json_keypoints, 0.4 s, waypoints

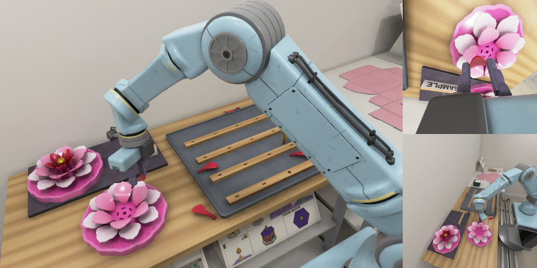R 527 321 124, -14 7 -99, -61 78 14, 28. Base. Camera -27 386 615, 74 -32 -59, -45 -89 -8
{"arm": {"points": [544.3, 312.6, 242.0, 542.1, 302.4, 120.0, 512.3, 340.0, 127.0]}, "base": [0.0, 0.0, 0.000]}

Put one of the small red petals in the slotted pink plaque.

{"arm": {"points": [552.6, 368.5, 225.6, 521.1, 340.8, 111.5, 500.0, 372.9, 116.1]}, "base": [0.0, -0.1, 0.000]}
